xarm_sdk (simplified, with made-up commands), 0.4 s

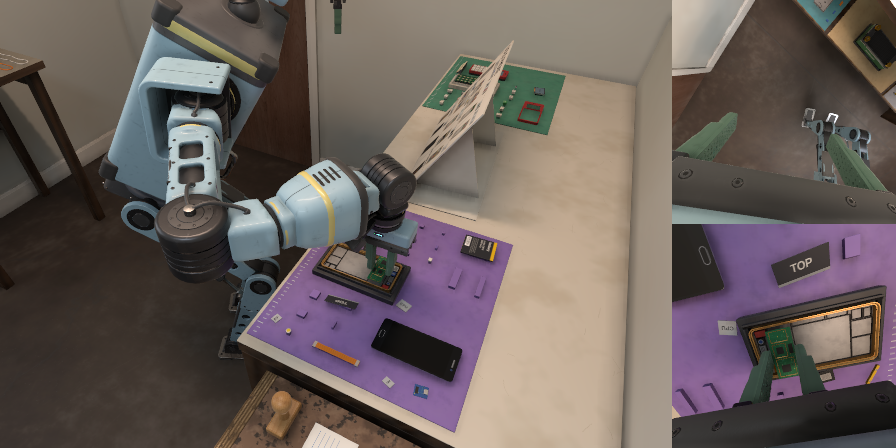R 423 -440 43, 1 2 -100, -89 46 0, 28. L 345 429 209, 0 0 -100, 0 -100 0, 110. Base. Camera 332 -1022 689, 0 74 -68, 100 0 0
right.set_servo_cartesian([422.6, -439.7, 43.0, -179.8, 1.6, -117.1])
right.set_gripper_position(214)
left.set_servo_cartesian([345.3, 428.9, 208.5, 180.0, 0.0, 0.1])
left.set_gripper_position(850)
base.move(0.0, 0.0, 0.0)

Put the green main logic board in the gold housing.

right.set_servo_cartesian([422.1, -440.2, 37.6, -179.9, 1.6, -117.1])
right.set_gripper_position(203)
left.set_servo_cartesian([345.4, 428.9, 208.5, 180.0, 0.0, 0.0])
